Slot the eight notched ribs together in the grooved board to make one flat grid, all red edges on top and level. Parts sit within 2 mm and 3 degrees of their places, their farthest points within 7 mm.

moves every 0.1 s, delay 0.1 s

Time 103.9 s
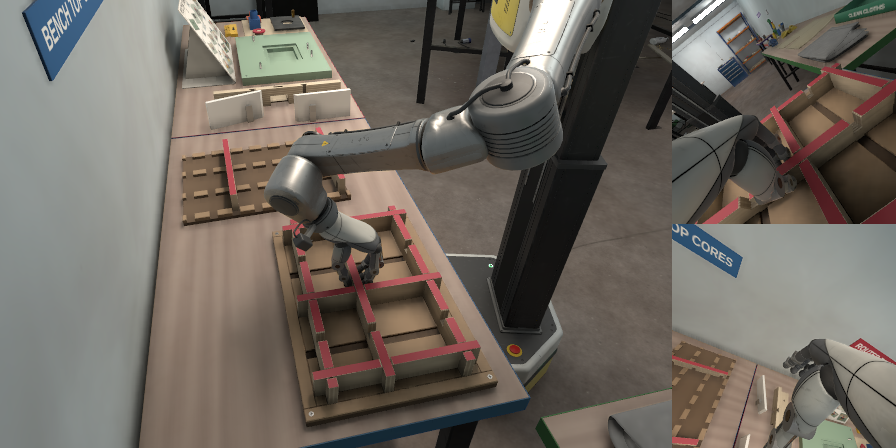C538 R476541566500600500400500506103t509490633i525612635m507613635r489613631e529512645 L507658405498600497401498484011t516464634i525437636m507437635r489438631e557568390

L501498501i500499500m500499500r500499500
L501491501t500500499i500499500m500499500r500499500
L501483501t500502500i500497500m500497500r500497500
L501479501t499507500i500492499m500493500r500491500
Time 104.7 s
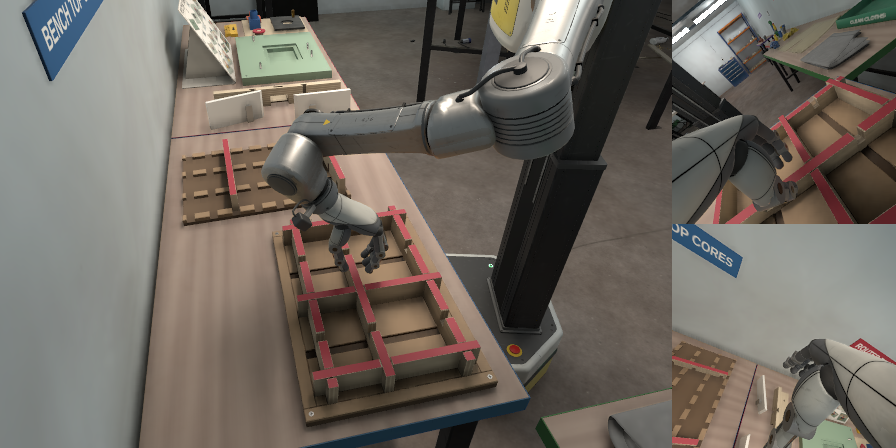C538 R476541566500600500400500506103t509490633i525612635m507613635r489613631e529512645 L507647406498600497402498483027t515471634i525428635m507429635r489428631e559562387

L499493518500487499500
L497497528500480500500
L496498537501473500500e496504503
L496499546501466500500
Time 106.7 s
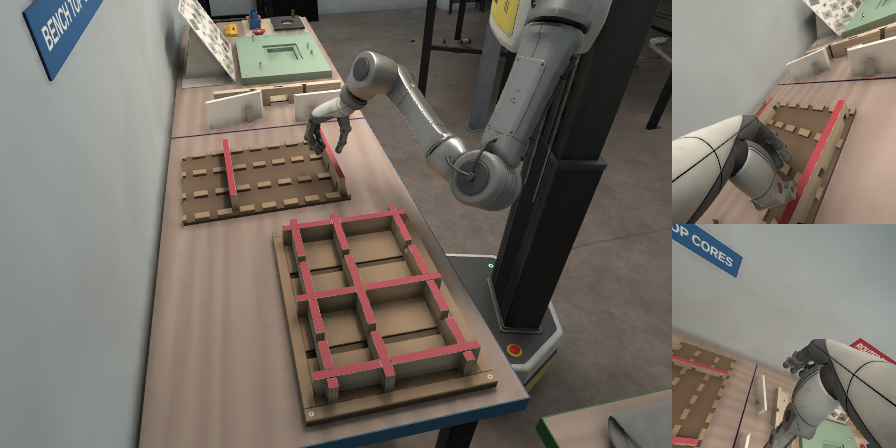C538 R476541566500600500400500506103t509490633i525612635m507613635r489613631e529512645 L494645510502600501597499477027t515471634i525428635m507428635r489427631e568620431

L497504541498470502500e492515570
L499505530499478501500
L499504520499486501500
L500504510499492500500
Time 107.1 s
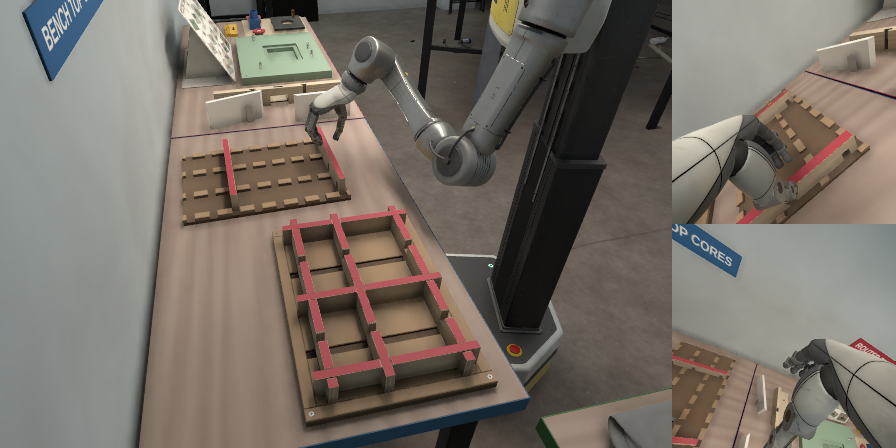C538 R476541567500600500400500506103t509490633i525612635m507613635r489613631e529512645 L493647526500600501599500516027t515471634i525428635m507428635r489427631e565628460

L501503504500496500500
L501501500
hold
hold
hold
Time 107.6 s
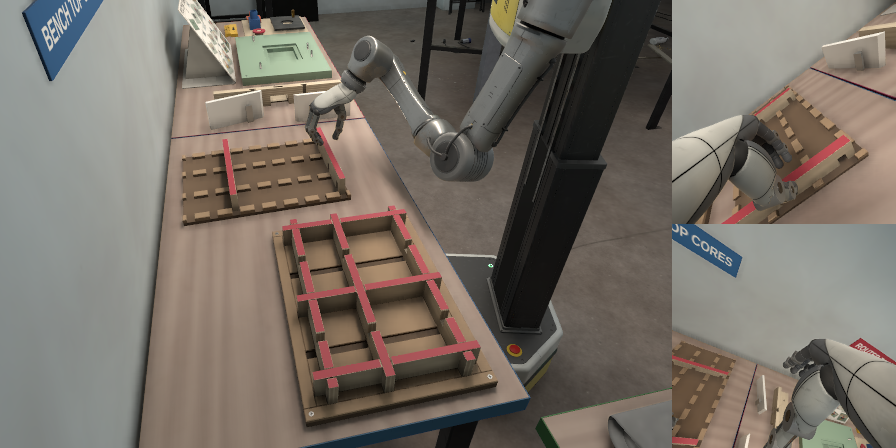C538 R476541567500600500400500506103t509490633i525612635m507613635r489613631e529512645 L492648528500600500598500522027t515471634i525428635m507428635r489427631e565628466

hold
L500500498
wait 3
L501502499
L501505498t500499500i500501500m500501500r500502500
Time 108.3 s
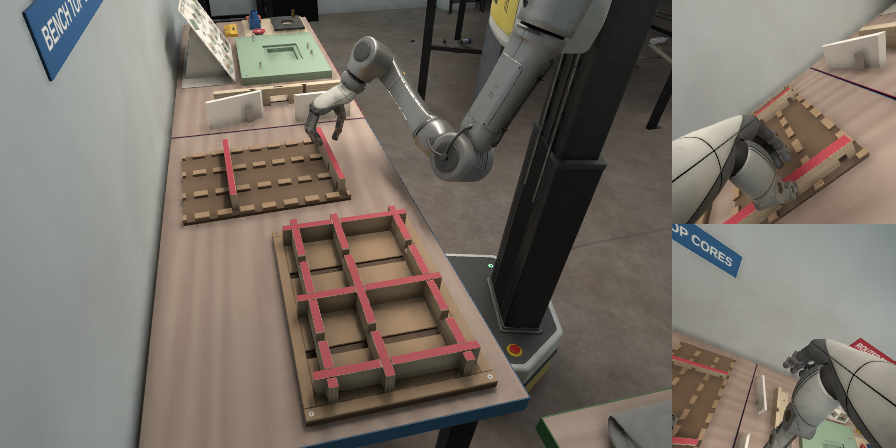C538 R476541567500600500400500506103t509490633i525612635m507613635r489613631e529512645 L492649528500600500598500522027t515471634i525428635m507428635r489427631e565628465

L501509498i500499500m500499500r500503500
L500512499t500495499i500502500m500501500r500505500
L500514499t500500501i500501500r500501500
L501513499t500497500i500504500m500504500r500503500
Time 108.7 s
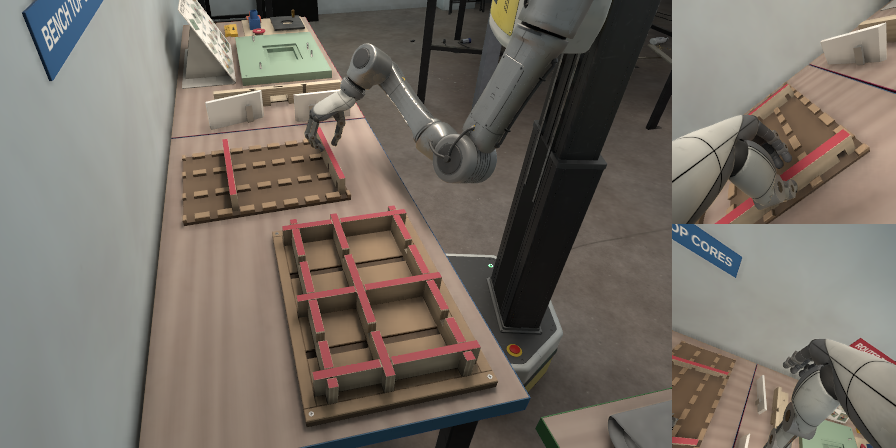C538 R476541567500600500400500506103t509490633i525612635m507613635r489613631e529512645 L492653527500600500598500522023t516468634i525428635m507428635r489431631e567629465

L501509499t500497500i500504500m500504500r500505500
L501505499t501495500i500504500m500504500
L501503499i500504500m500504500r500505500
Lt500497500i500504500m500504500r500505500
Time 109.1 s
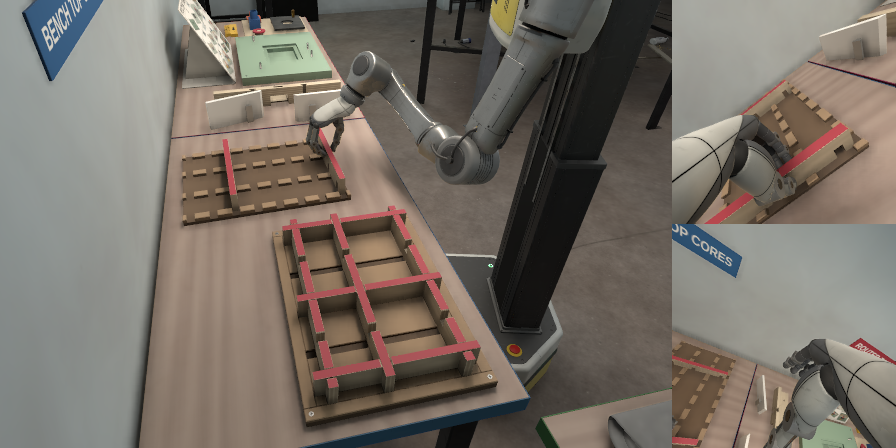C538 R476541567500600500400500506103t509490633i525612635m507613635r489613631e529512645 L492657527500600500598500522016t516465634i525433635m507433635r489436632e568629464

Lt500501500i500504500m500505500r500501500
Li500505500m500505500
Li500499500m500505500
Lt501490498i500503499m500500499r500502499
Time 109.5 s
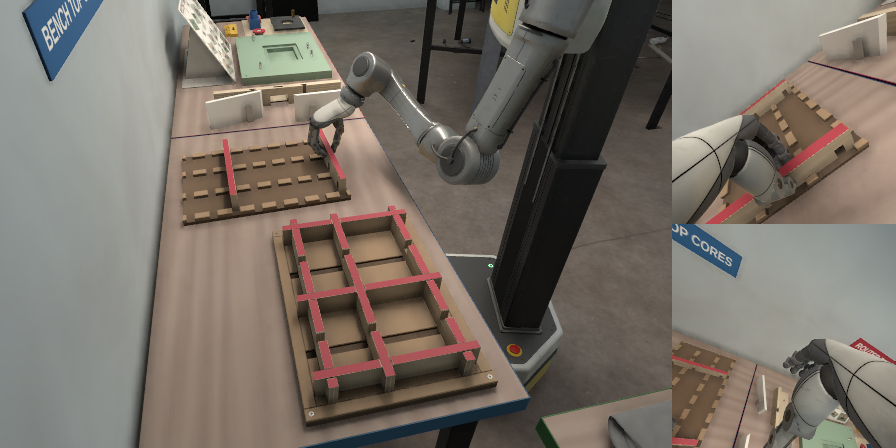C538 R476541567500600500400500506103t509490633i525612635m507613635r489613631e529512645 L492657527500600500598500522013t516467634i525437636m507438636r489437632e568629464

Lt502482495i499507497m500501498r500503499
L501497500t503476492i498511496m500504497r500503499
L501492500t502479492m499506497e494498499
L501482499t502479493i498512496m499507498r500504499
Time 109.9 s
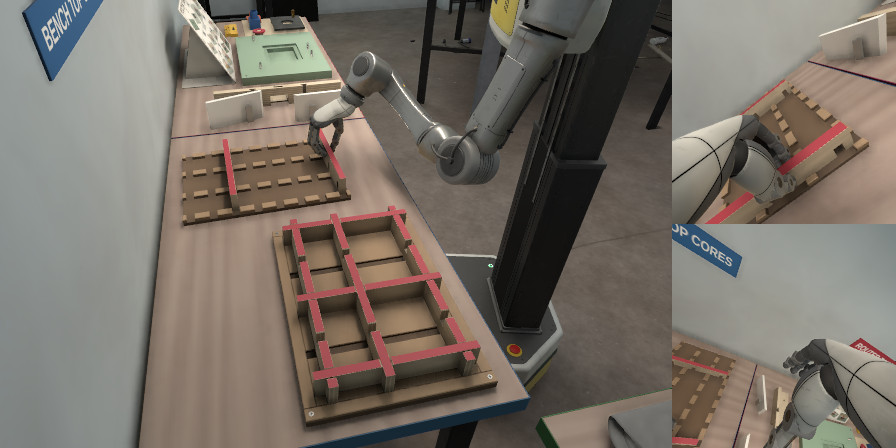C538 R476541567500600500400500506103t509490633i525612635m507613635r489613631e529512645 L492657527500600500598500522010t516463634i524437635m507437635r488438632e568629464

L501474499t502480493
L501470500t502480493m500507497r500505498
L501469498499501500500t502480493i499513495
L503470491499504500500t502480493
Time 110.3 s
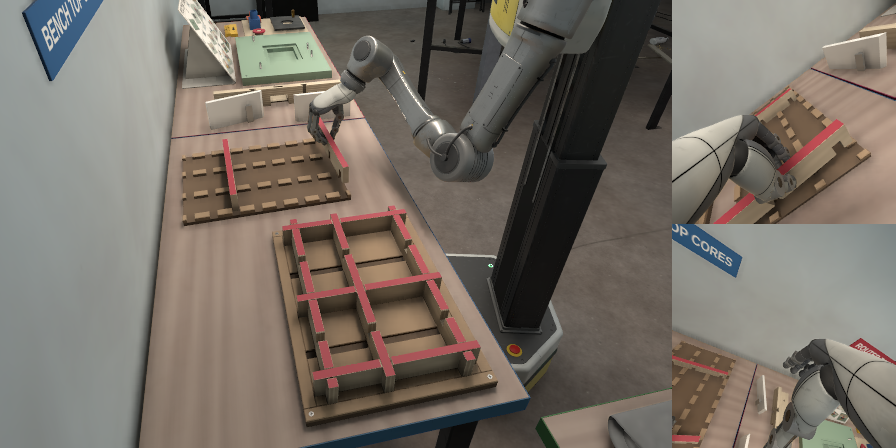C538 R476541567500600500400500506103t509490633i525612635m507613635r489613631e529512645 L492648527500600501598500522010t516463634i524437636m506437635r488439631e565628465

L505472482500508500500t502479492r500503499e492495482
L508478466500515500500t502479492e499494458
L511485450500522500500t502479492e509491437
L515492436500528500500t501479493i498511496e521484417
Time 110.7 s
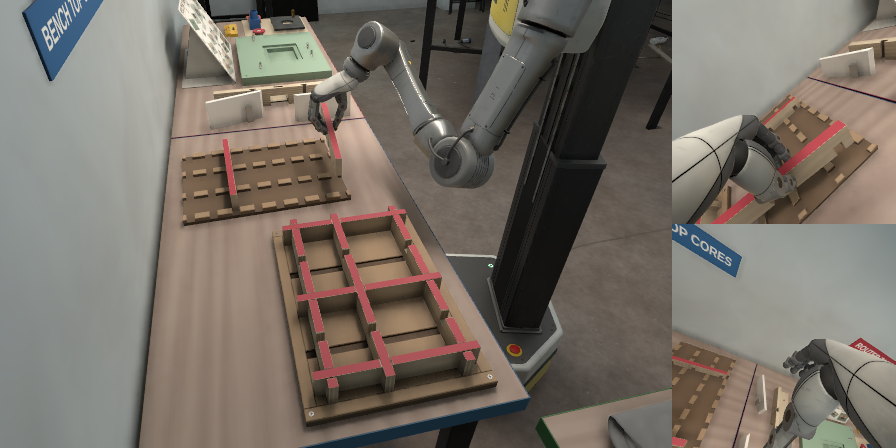C538 R476541567500600500400500506103t509490633i525612635m507613635r489613631e529512645 L494636517500600500600500505010t516463634i525437635m506438635r488439631e563627457

L517497429500531500500t501479493e531473405
L518499427499532500500t501479493e536458402
L519499426499533500500t501479492e539442404
L519499427500533499500t501479492
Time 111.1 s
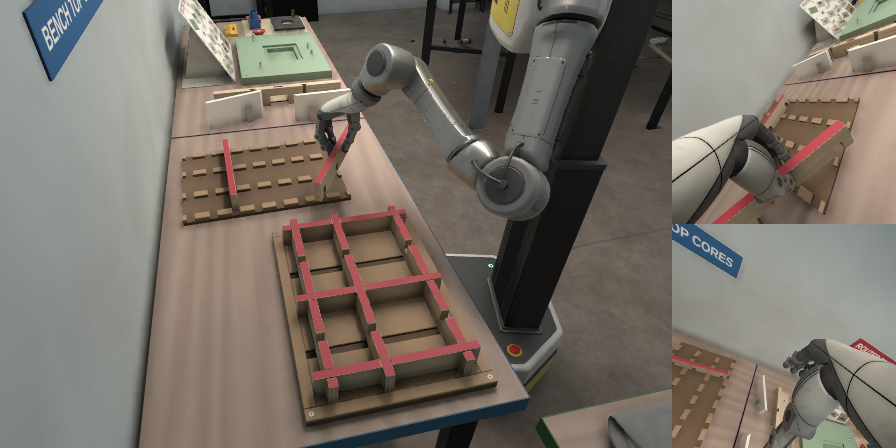C538 R476541566500600500400500506103t509490633i525612635m507613635r489613631e529512645 L501635487499600499592500460010t516464634i525437635m506438635r488439631e576616418

L518499427500533499500t501479492
L517499427500533500500t501479493
L517499427500533500500t501479493e513394451
L516501427500532500500t501479493e503406470
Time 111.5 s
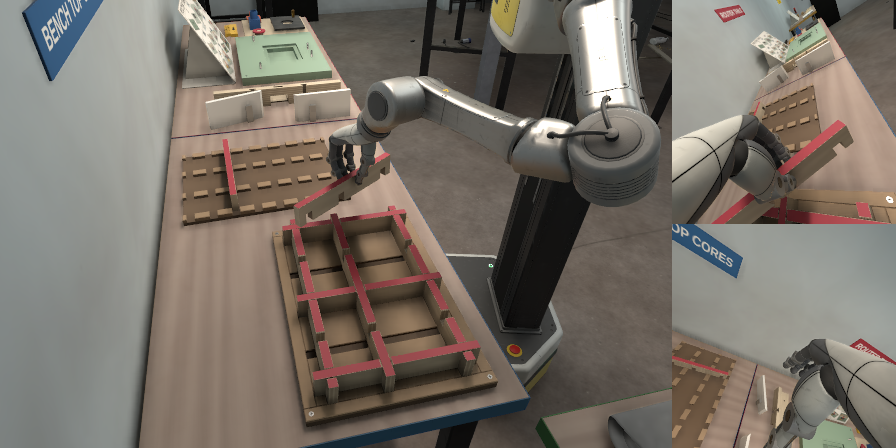C538 R476541566500600500400500506103t509490633i525612635m507613635r489613631e529512645 L508635460499600499566499424010t516463634i525437635m506438635r488439631e590579384

L514503431500529500500t501479492e497434486
L512505443500524500500t501479492
L510508457500519500500t501479492
L507510473500512500500t501479492
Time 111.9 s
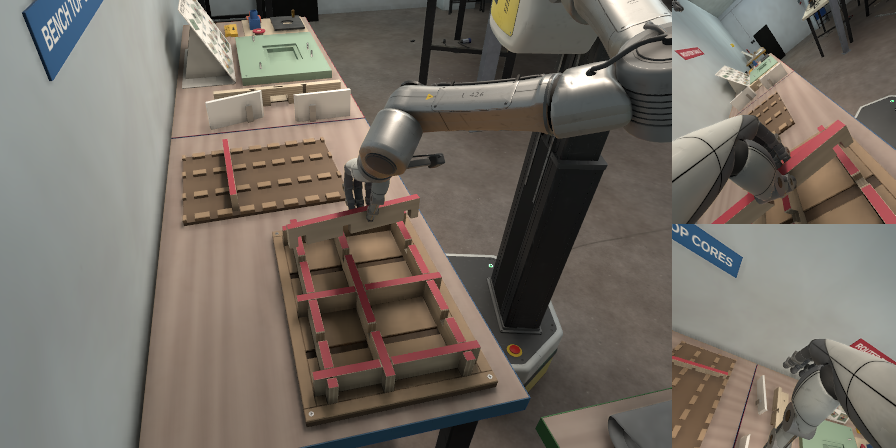C538 R476541566500600500400500506103t509490633i525612635m507613635r489613631e529512645 L514638430498600500525500403010t516463634i525437635m506438635r488439631e592550376

L504510487500506499500t501479493
L502508496t501479493
L501505499499500500500t501479493
Lt501479492
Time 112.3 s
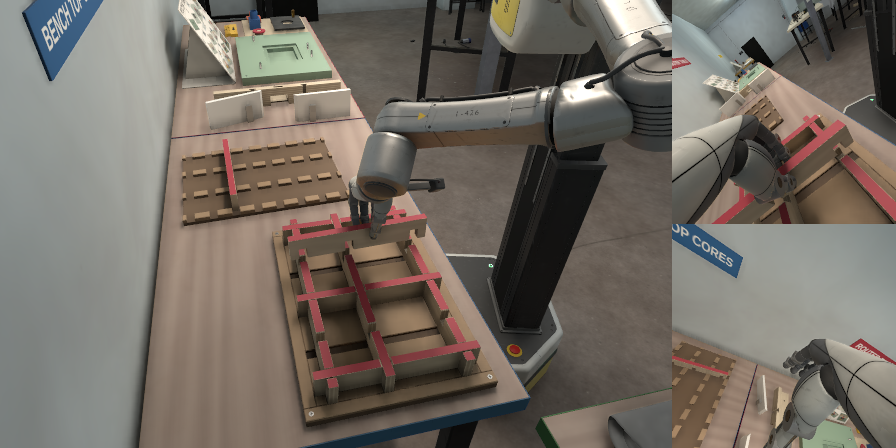C538 R476541566500600500400500506103t509490633i525612635m507613635r489613631e529512645 L515642425498600500516501401010t516463634i525437635m506438635r488439631e592553376

Lt501479492
Lt501479492
Lt501479492
Lt501479493
Lt500479493r501504498
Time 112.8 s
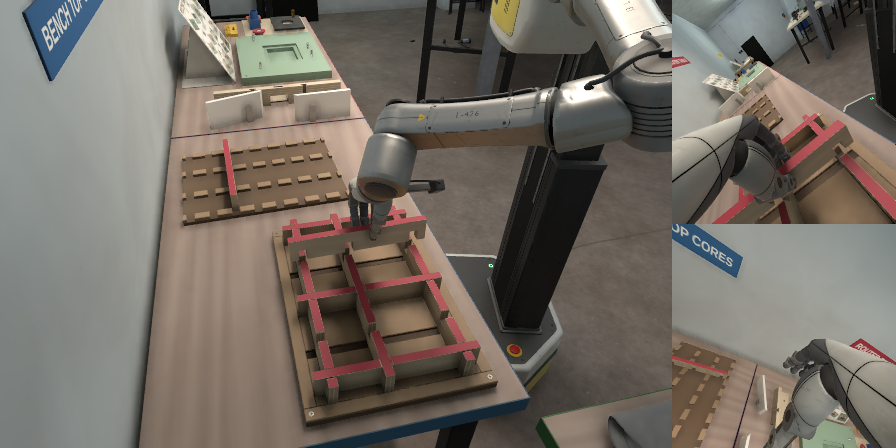C538 R476541566500600500400500506103t509490633i525612635m507613635r489613631e529512645 L515642425498600500516500401010t516463634i525437635m506438635r488439631e592553376

Lt500479493
Lt500479492
L501498502t500479492r500503499
Lt500479492
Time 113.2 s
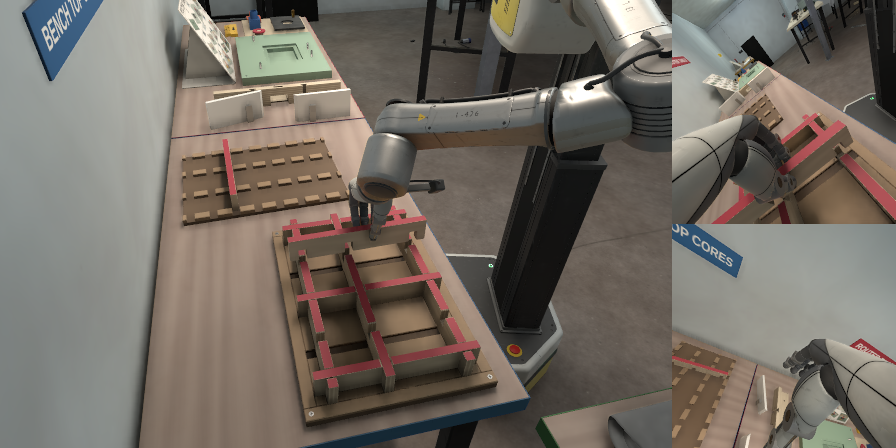C538 R476541566500600500400500506103t509490633i525612635m507613635r489613631e529512645 L515642425498600500516500401010t516463634i525437635m506438635r489439631e592553376

L502498502t500479493
Lt500479493
Lt500479493
Lt500479492
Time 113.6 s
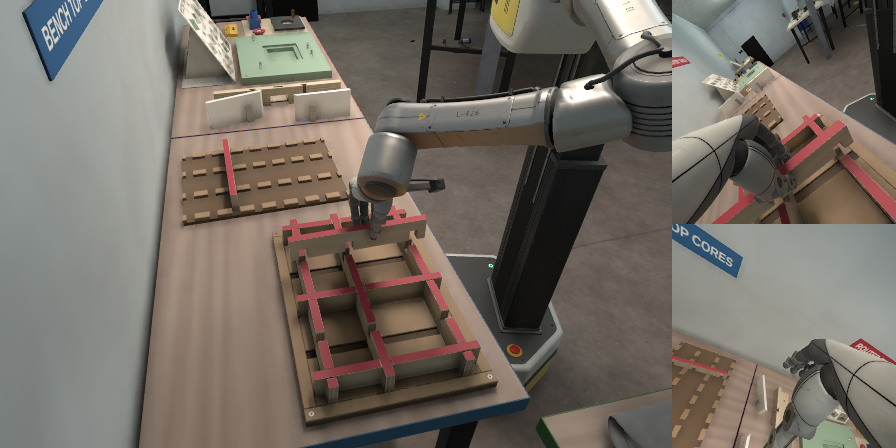C538 R476541566500600500400500506103t509490633i525612635m507613635r489613631e529512645 L515642425498600500516500401010t516464634i525437635m506438635r489439631e592553376

L501499501t500479492
L500499501499500501500t500479492
L500501501499501501500t500479493
L500504501499501501500t500479493
L501508501t500479493
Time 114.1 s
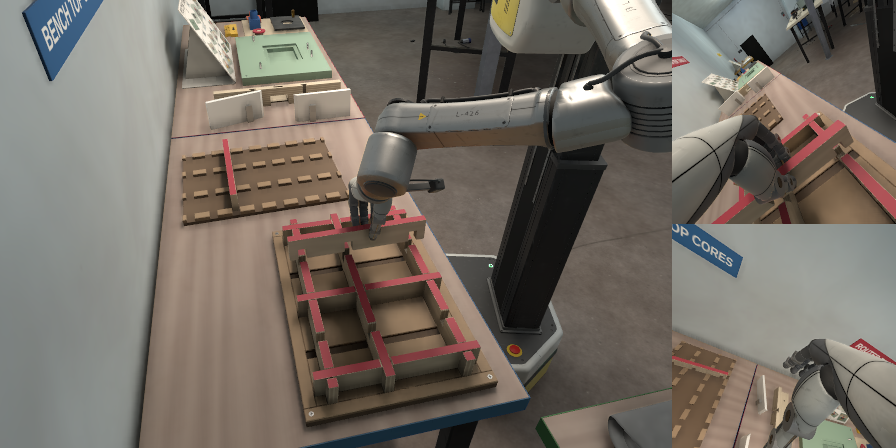C538 R476541566500600500400500506103t509490633i525612635m507613635r489613631e529512645 L515643425497600499516500401010t516463634i525437635m506438635r489439631e592554376

L501509501t500479492i498512495
L501510501t500479492
L501511501t500479493m500505498
L501513500t500479493i498511496
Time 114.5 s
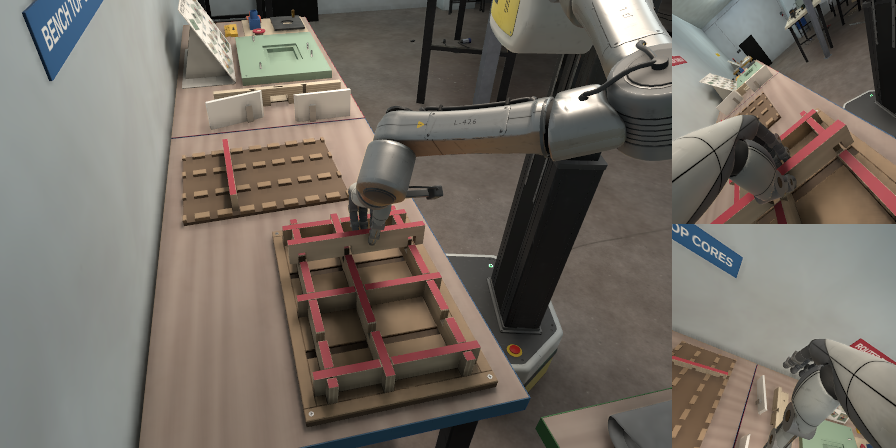C538 R476541566500600500400500506103t509490633i525612635m507613635r489613631e529512645 L515646425497600499515499401009t516464634i525438635m506438635r489439631e592557377

L501511499t500479492
L502508498t500479492
L502506498t500479493
L501506499t500480493
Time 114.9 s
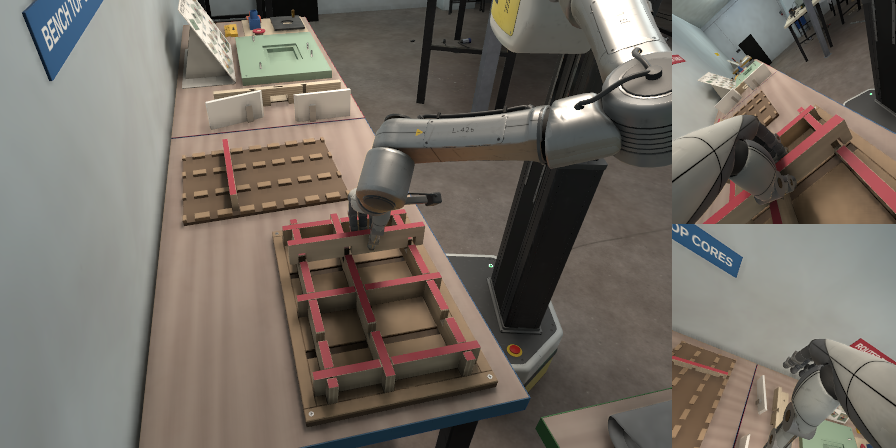C538 R476541566500600500400500506103t509490633i525612635m507613635r489613631e529512645 L515649425497600499515499401009t516463634i524437635m507438635r489439631e592559378

L500506500t500480493
L500505502t500479493
L501505503t500479493
L502504503t500479493
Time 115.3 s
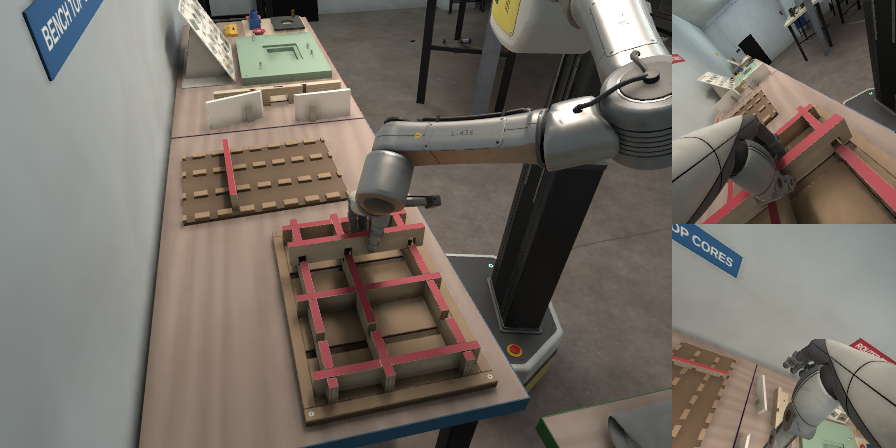C538 R476541566500600500400500506103t509490633i525612635m507613635r489613631e529512645 L515650425497600499515499401010t516464634i524438635m507438635r489439631e591561378

L504504501t500479493
L504504500t500478492
L503503498t500479492
L502503499t500479493
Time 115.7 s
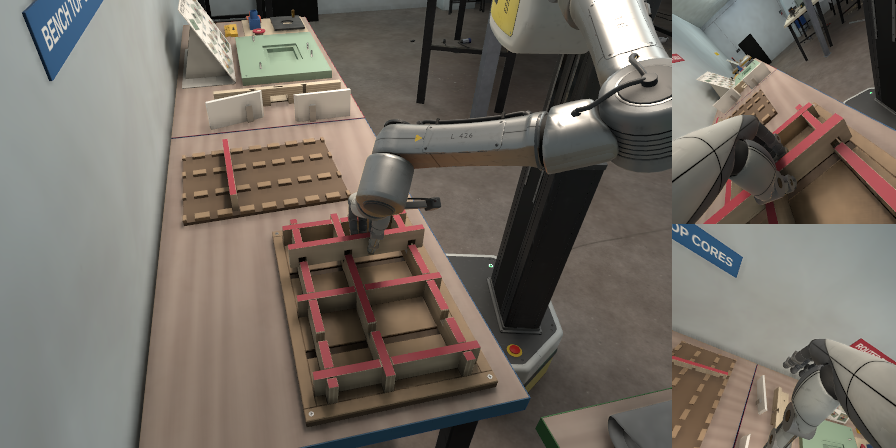C538 R476541566500600500400500506103t509490633i525612635m507613635r489613631e529512645 L515652425497600499515499401010t516464634i524438635m507438635r489439631e592561378

L501504500t500479493
L501508501t500480493
L502511501t500480493
L502512501t500480493
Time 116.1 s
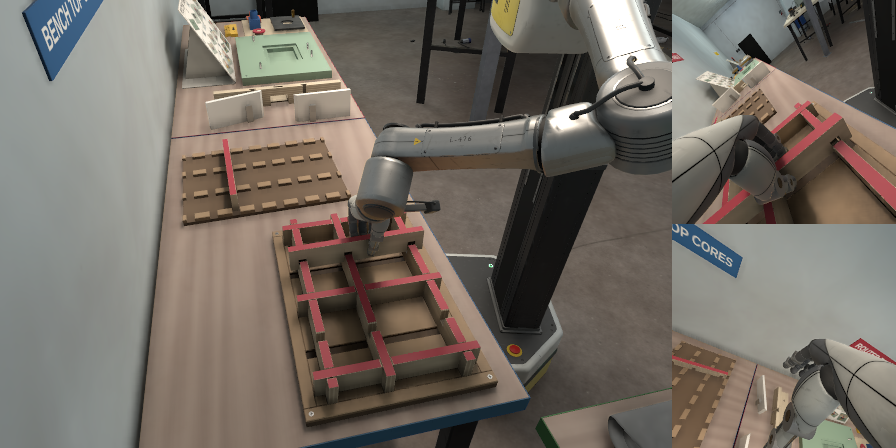C538 R476541566500600500400500506103t509490633i525612635m507613635r489613631e529512645 L515654425497600499515499401010t516463634i524437635m507438635r489439631e591563378

L502511501t500479493
L502510501t500479493
Lt500479493
Lt500479493
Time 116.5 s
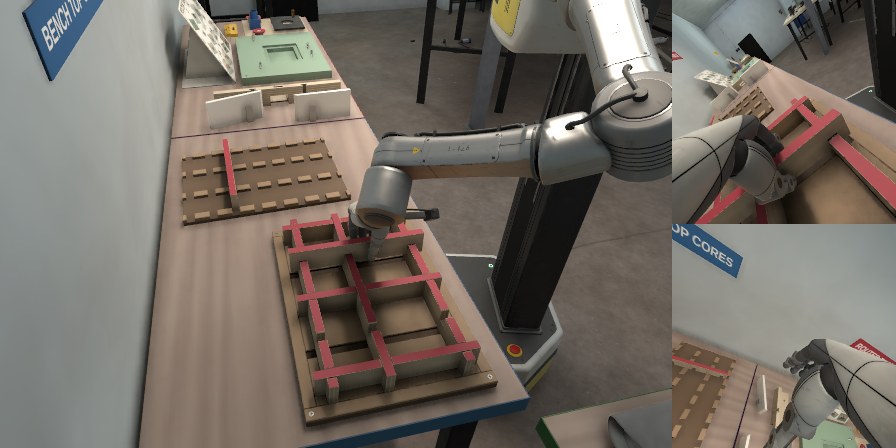C538 R476541566500600500400500506103t509490633i525612635m507613635r489613631e529512645 L515657425497600499516499401010t516464634i524438635m507438635r489439631e591566379

Lt500479493
L502502501t500479493
Lt500489497i499506498m500503499r500502499
Lt500500499i500501500m500501500r500501500
L502501501t500501500i500499500m500499500r500499500
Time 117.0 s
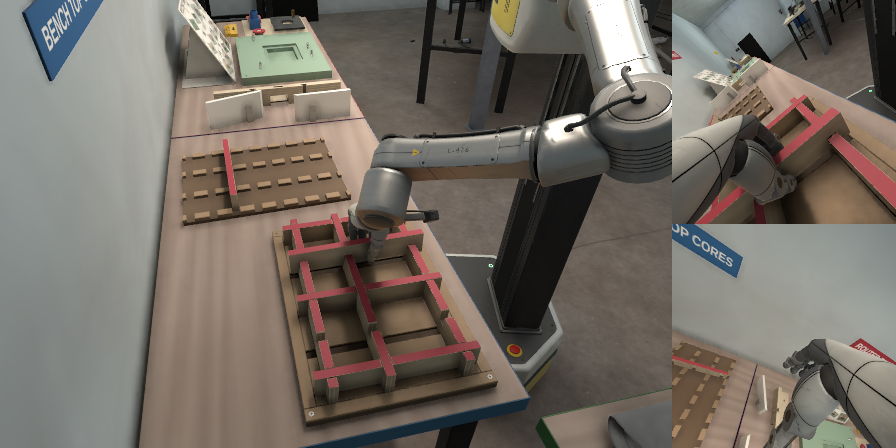C538 R476541566500600500400500506103t509490633i525612635m507613635r489613631e529512645 L515658425497600499516499401010t516464634i524438635m507438635r489439631e591566379

L502500500
L501494500t500499500i500499500m500498500r500498500
L501487501t500501500i500499500r500498500
L501481501t499504500i500495500m500495500r500495500
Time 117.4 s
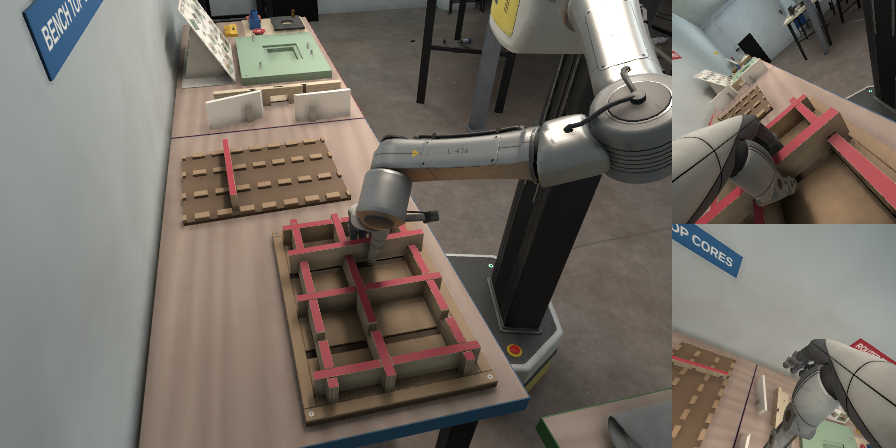C538 R476541566500600500400500506103t509490633i525612635m507613635r489613631e529512645 L515658425497600499516499401014t516466634i524435635m507436635r489437631e591566379

L501478501t499507500i500493500m500493500r500491500
L501477501t501495500i500504500m500505500r500505500
L502478501t501493500i500504500m500505500r500505500
L500481500i500505500
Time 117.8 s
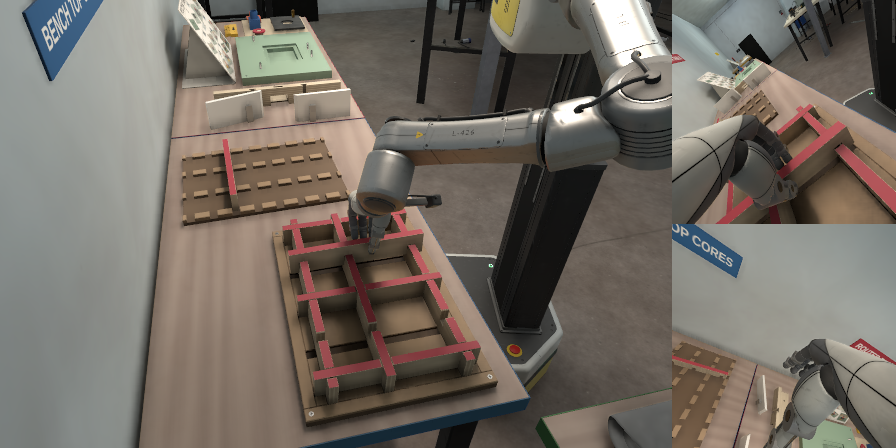C538 R476541566500600500400500506103t509490633i525612635m507613635r489613631e529512645 L515649425497600498516499401022t515470634i524431635m507432635r489432632e592559377

L498488500500499500500t501495500i500505500m500504500r500504500
L495494499500498499500t501495500m500505500r500505500
L493497498501498499500i500506500m500505500r500505500
L492499498501497499500t501495500i500506500m500506500r500505500
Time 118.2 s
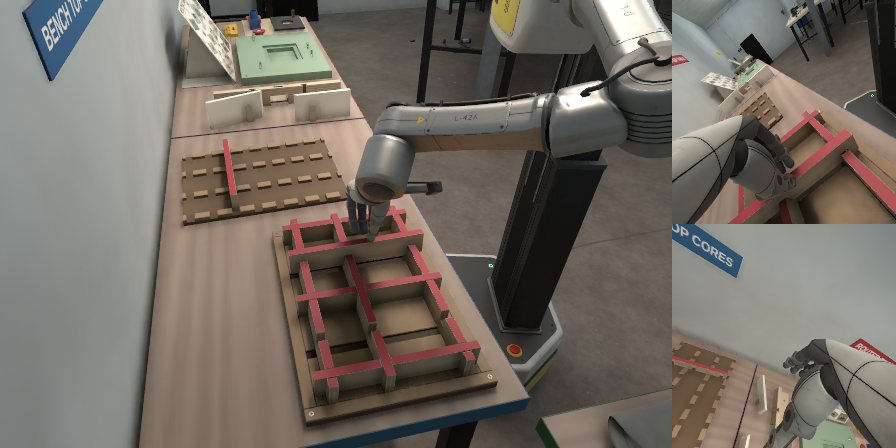C538 R476541566500600500400500506103t509490633i525612635m507613635r489613631e529512645 L514644425497600498517499401005t517461634i525439636m507440636r489440632e591556377

L492500499501497499500t501496500i500505500r500503500
L494500500501498499500i500502500m500501500
L496500500500498499500t501489496i499507497m499504498
L498500500t502479492i497513495m499506497
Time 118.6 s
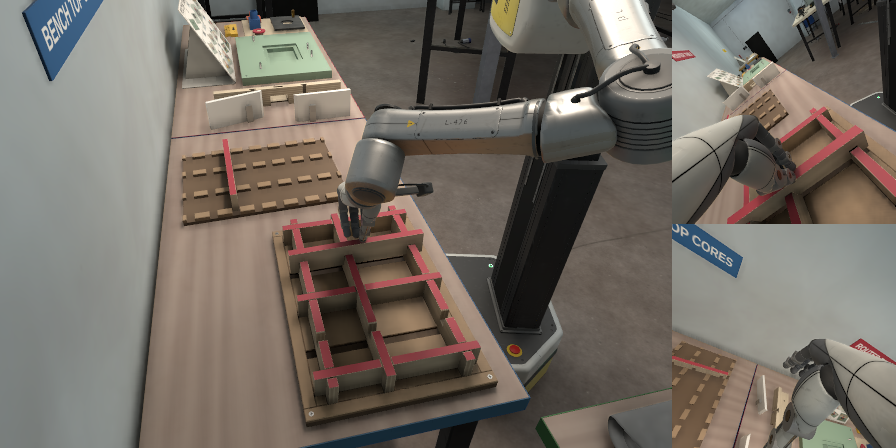C538 R476541566500600500400500506103t509490633i525612635m507613635r489613631e529512645 L510644424499600500520500402000t517457635i525444636m507445636r489445632e589558378

Lt502477490i497514494m499507496
Lt501488495i498509496m500503498
Lt500498499i500504498m501500500
Lt500500499i500503499
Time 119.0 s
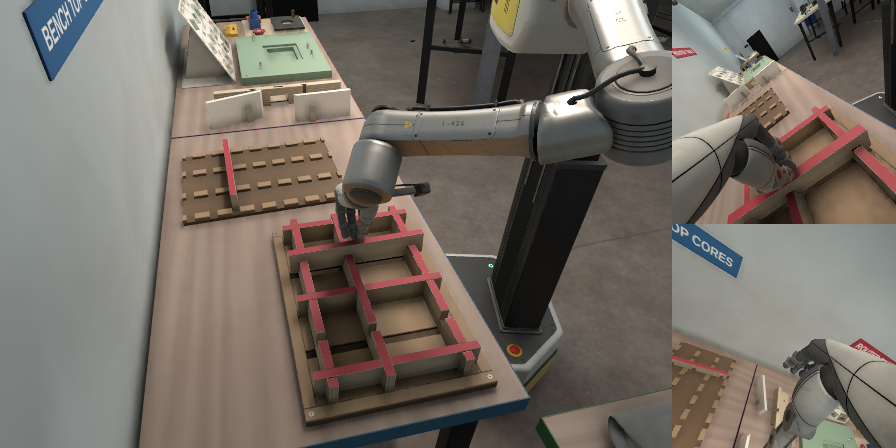C538 R476541566500600500400500506103t509490633i525612635m507613635r489613631e529512645 L509644424500600500522500402000t518453634i525444636m506447634r489445632e589559378

L501500500i500502499
L501502500m499500500e496502501
L502504501e496503501
L503505502
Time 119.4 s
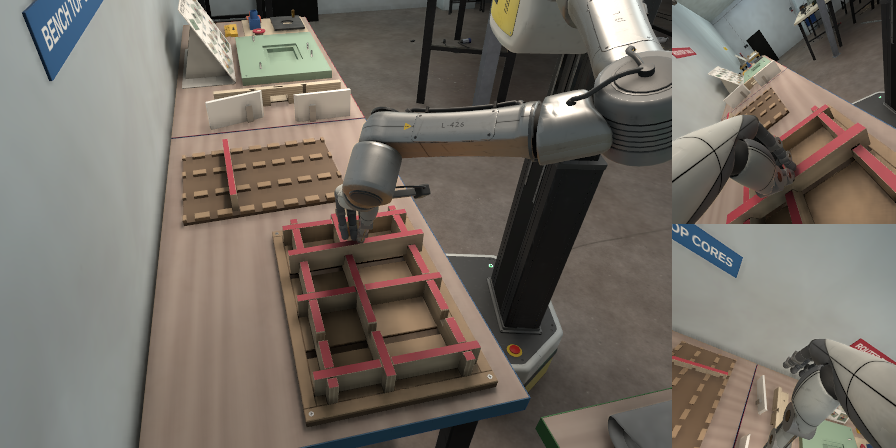C538 R476541566500600500400500506103t509490633i525612635m507613635r489613631e529512645 L509645423500600500521500402000t518455633i526444635m506446635r489445632e589559378

L503504502
L501505501
L500507501
L500509500
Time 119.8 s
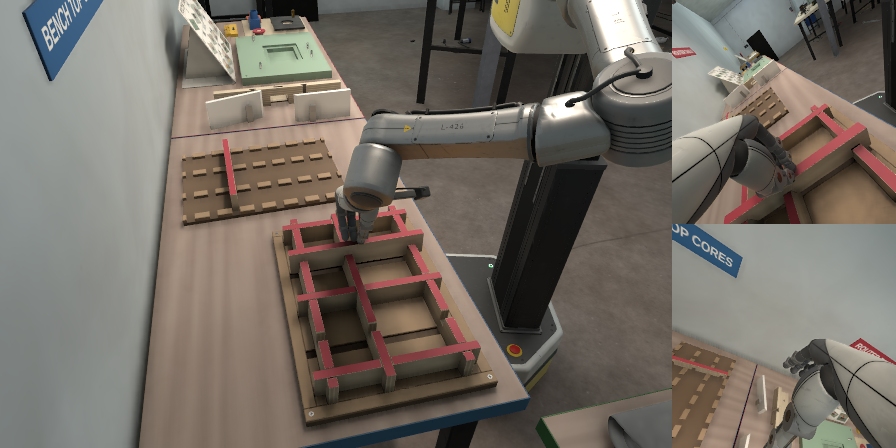C538 R476541566500600500400500506103t509490633i525612635m507613635r489613631e529512645 L509646424500600500522500402000t518456633i525446634m506446635r489445632e588560378

L500510498t501494499i499502500m500501500r500504500
L500510498t501493498r499500500
L501511497r500501500
L502513497i499503499m500501499
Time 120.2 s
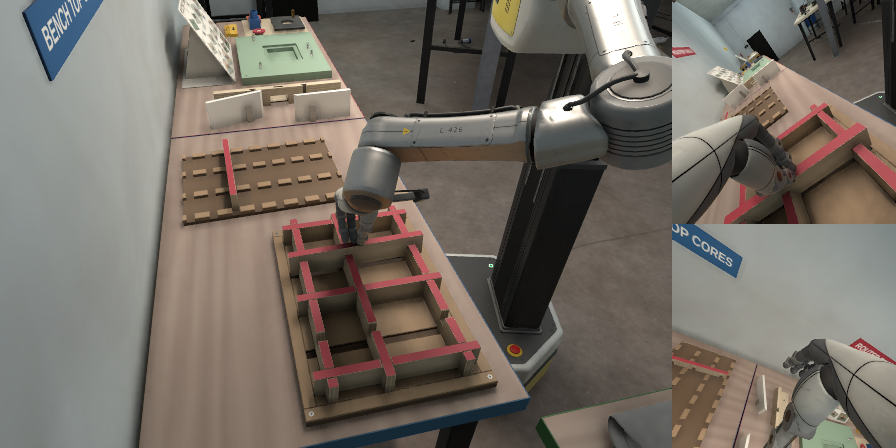C538 R476541567500600500400500506103t509490633i525612635m507613635r489613631e529512645 L509647424500600500521500402000t517456634i525447635m506447635r488446632e588561378

L503515498t501492498r500503500
L503517499t501492498
L501518499t501492498
L500515499t501491497i499502499
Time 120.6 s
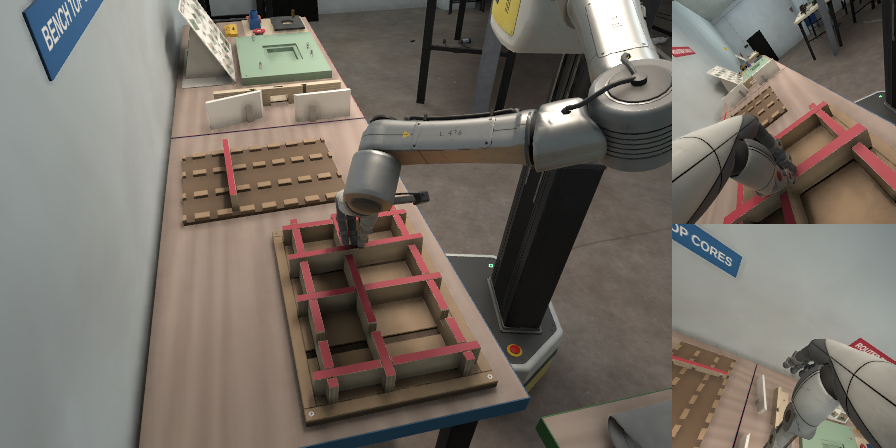C538 R476541567500600500400500506103t509490633i525612635m507613635r489613631e529512645 L510649424500600500522500402000t517457634i525448635m506447634r488449632e588562379

L499512499t501490497i499503499m500501500
L499513498t501489497i499504499
L500515497t501487496m500502500
L500517496t501486495i499504498m500502499
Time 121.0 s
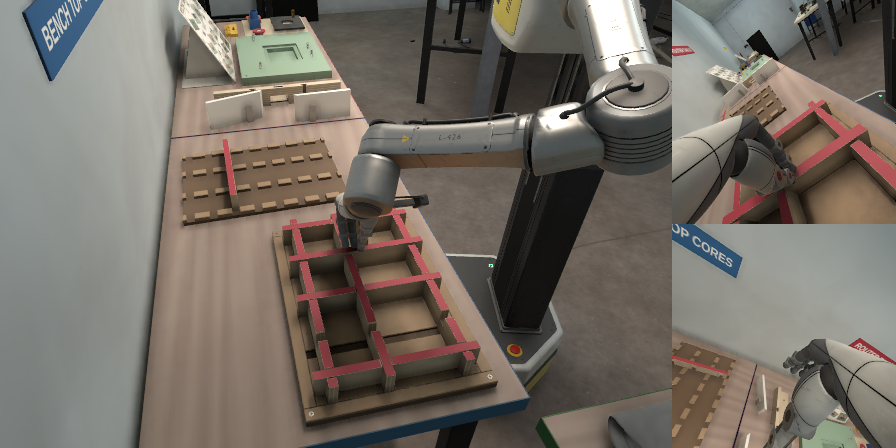C538 R477541567500600500400500506103t509490633i525612635m507613635r489613631e529512645 L509651424500600500522500402000t517457635i525449635m506448634r488449632e588564379

L501516496t502485495i499504498
L502512496t502483494i498506498m500502499
L500501499500500500500t502482494
Lt502481493i498508497m500503499
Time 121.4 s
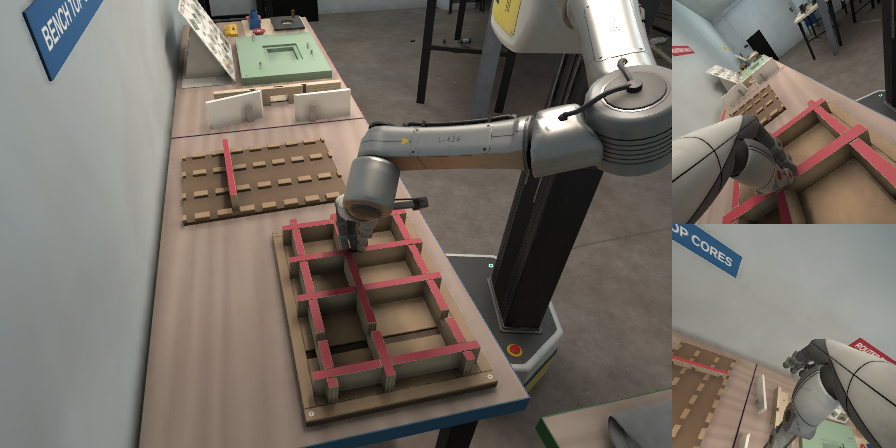C538 R476541567500600500400500506103t509490633i525612635m507613635r489613631e529512645 L509651424500600500522500402000t517456635i525448635m506448634r488449632e588565379

Lt502481492
Lt501487495i498507497m500502499
L502501501t501493498i498504499m500501500
Lt500498500i499500500m500498501r500496500
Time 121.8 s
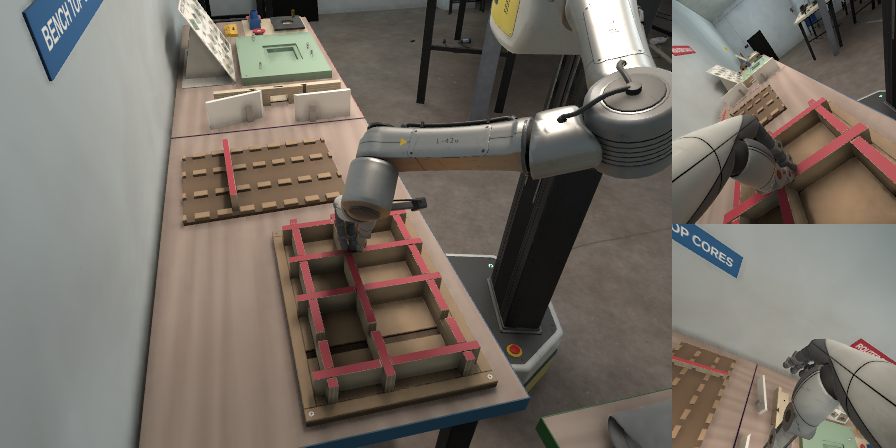C538 R476541566500600500400500506103t509490633i525612635m507613635r489613631e529512645 L509651424500600501522501402000t518455634i526447635m506448635r488449632e588564379

L501499500t501494499i499501499m500499500
L501494501t501495499m500498500
L501490501t500496499i499501499
L501489501t500495498i499503499m500500499
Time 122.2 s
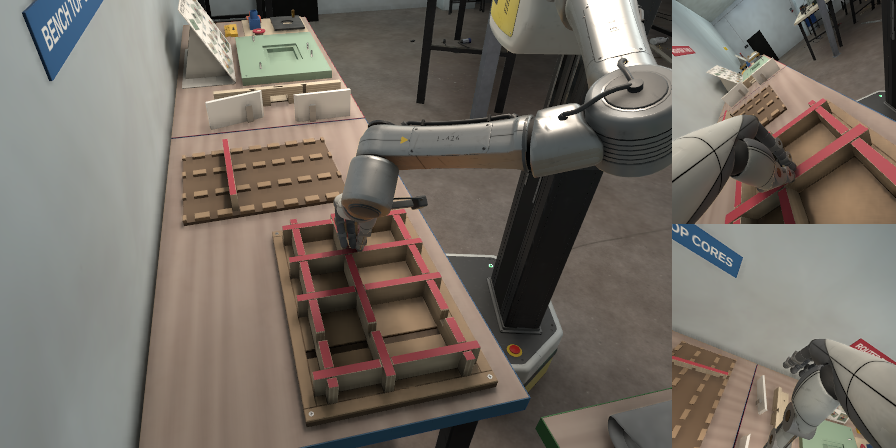C538 R476541566500600500400500506103t509490633i525612635m507613635r489613631e529512645 L509650424500600501522501402000t518455635i525444636m506446635r488445632e588563379

L502492501t501493497i499505498m500502499
L502495501t501491497i499506498
Lt501487495i498509497m500503499
Lt501486495i497509497m500503499
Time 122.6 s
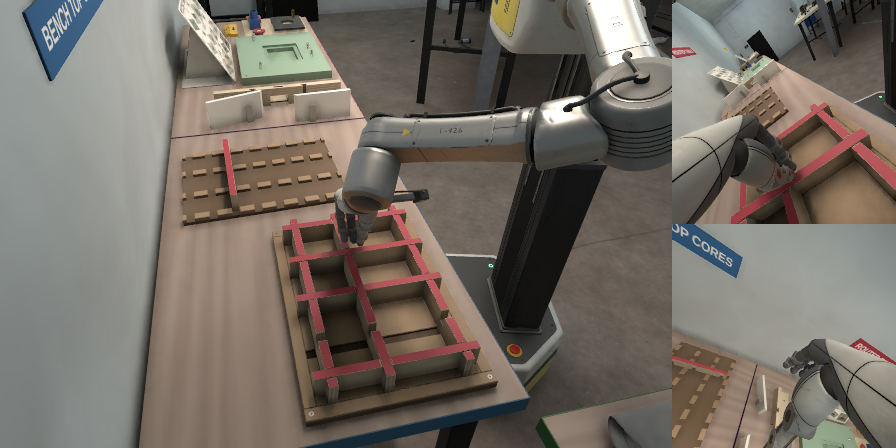C538 R476541566500600500400500506103t509490633i525612635m507613635r489613631e529512645 L509647424500600500521500402000t518454634i526444636m506446635r488445632e588561378

R501500501 Lt501493498i498505498m500501500
Lt500499499i499502499m500499500
Lt500500499i500501499
Lt500499499i500502499
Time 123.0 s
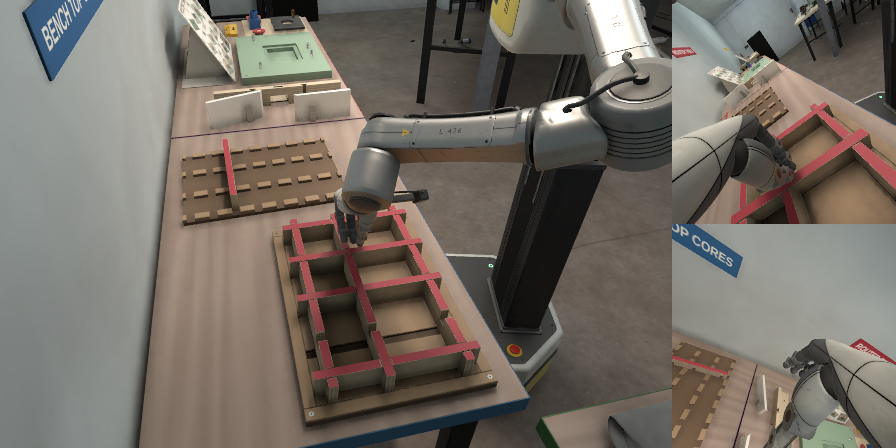C538 R476541566500600500400500506103t509490633i525612635m507613635r489613631e529512645 L509647424500600501521501402000t518454634i525444636m507446635r488445632e588561378

Lt501496499i500503499m500501500
L500498502t501497499i500502499m500500501r500499500
L498495504500499500500t499504500i500496500m500494501r500493500
L494491509500496500500t498513500i500488500m500488500r500488500
L485488518500490500500t497516500i501485501m500484500r500485500
